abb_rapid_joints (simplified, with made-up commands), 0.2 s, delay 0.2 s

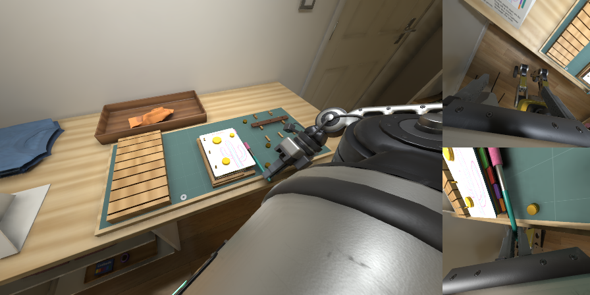R joints 78 129 -111 136 -62 50 5, 185 -317 47, 24 60 -77, -27 -72 -64, 9. L joints 157 56 -115 112 135 -107 54, 298 248 364, 0 0 -100, 0 -100 0, 110. Torso joints 357. Base. Head -41 48. Camera 99 -52 429, 51 -45 -74, -66 -75 0
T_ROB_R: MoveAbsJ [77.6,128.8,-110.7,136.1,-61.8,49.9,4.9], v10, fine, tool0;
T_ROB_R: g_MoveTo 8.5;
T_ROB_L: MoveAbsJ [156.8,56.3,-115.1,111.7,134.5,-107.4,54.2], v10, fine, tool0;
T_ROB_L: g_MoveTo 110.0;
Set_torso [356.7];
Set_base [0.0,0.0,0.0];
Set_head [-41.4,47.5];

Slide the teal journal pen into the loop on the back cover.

T_ROB_R: MoveAbsJ [78.0,125.8,-109.7,134.0,-61.1,49.8,6.2], v60, fine, tool0;
T_ROB_R: g_MoveTo 0.0;
T_ROB_L: MoveAbsJ [156.7,56.2,-115.1,111.6,134.5,-107.3,54.2], v10, fine, tool0;
